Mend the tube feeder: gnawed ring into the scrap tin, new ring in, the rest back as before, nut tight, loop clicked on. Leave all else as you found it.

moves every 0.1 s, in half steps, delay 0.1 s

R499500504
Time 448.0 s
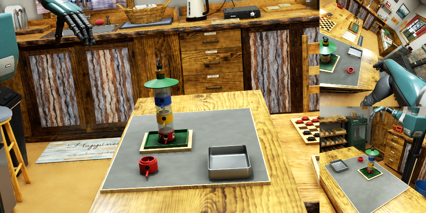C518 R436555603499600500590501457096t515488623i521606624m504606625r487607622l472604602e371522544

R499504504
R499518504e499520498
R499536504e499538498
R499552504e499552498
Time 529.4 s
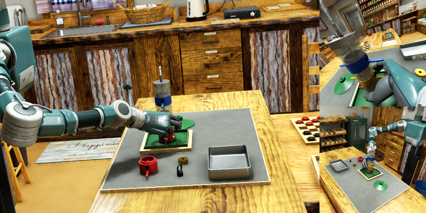C518 R492641653517557580598500479052t515513624i524581625m506581625r490540566l479539559e402599562

Rt501513499i499495500m500495499r500500497l500500498
Rt501522497i499490499m500491498
Ri499491499m500491498r500500497l501500497
Rt501520497i499489499m500489498r500500497
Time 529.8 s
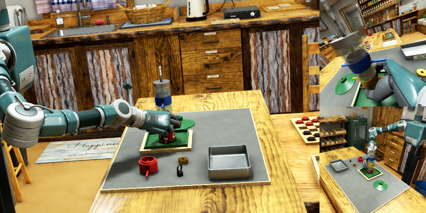C518 R492641654517557580598500479049t515516624i523580625m506580625r491540562l479540557e402599562

Rt501520496l501501498
Rr499500497l500500498
Rl500500498
Rr500500497l500500498
hold
Rr500501498l500501498
hold
R499492504e505486497
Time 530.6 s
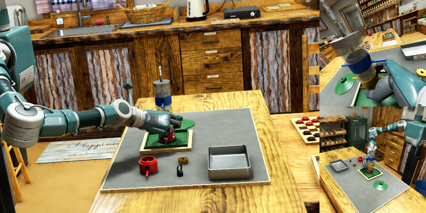C518 R492641653517557580598500479048t515516624i523579626m506580625r490541557l478541552e402599562

R499478504r500501499l500501499
R499454504
R498432501
R498412501r499502499
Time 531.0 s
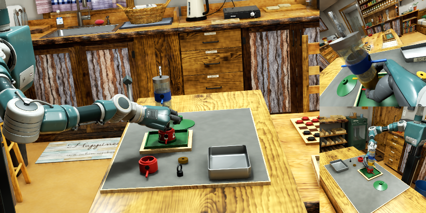C518 R492633654517557580598500479048t514516624i523579626m506580625r490542556l478542551e403594561

R498404501
R498402501
R497404503
R497404503
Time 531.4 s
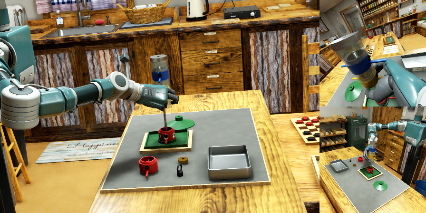C518 R493614653517557580598500479048t514516624i523579626m506580625r490543556l478542551e404584559

R497404503
R498404501e505446497
R497404503t503520496m499489498
R497406503
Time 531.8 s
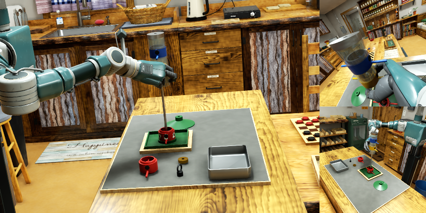C518 R493595653517557580598500479048t514516624i523579626m506580625r490543556l478542551e405573558

R497410503
R494426513
R488450530500498500500
R475480553499494502500
